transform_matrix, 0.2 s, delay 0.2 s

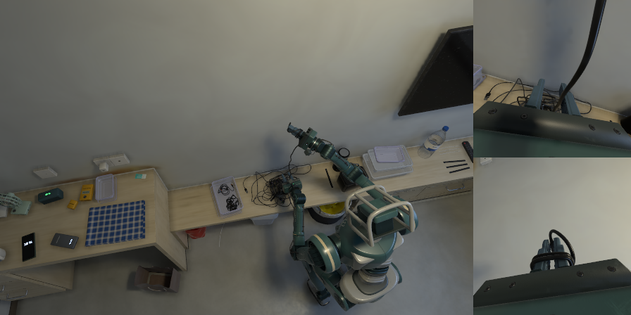R 592 112 731, 83 52 19, -9 -21 97, 9. L 581 105 240, 93 -12 -34, -13 -99 0, 30. Base. Camera -151 631 1998, 48 -15 -86, -40 -91 -7
right matrix: -0.546 -0.091 0.833 0.592 0.828 -0.212 0.519 0.112 0.130 0.973 0.191 0.731; gripper: 0.009
left matrix: 0.340 -0.129 0.932 0.581 -0.048 -0.992 -0.119 0.105 0.939 -0.004 -0.343 0.240; gripper: 0.030
base: 0.000 0.000 0.000

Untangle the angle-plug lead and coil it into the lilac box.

right matrix: -0.546 -0.091 0.833 0.592 0.828 -0.212 0.519 0.112 0.129 0.973 0.191 0.731; gripper: 0.000
left matrix: 0.269 -0.128 0.955 0.590 -0.035 -0.992 -0.123 0.104 0.962 -0.001 -0.271 0.199; gripper: 0.011
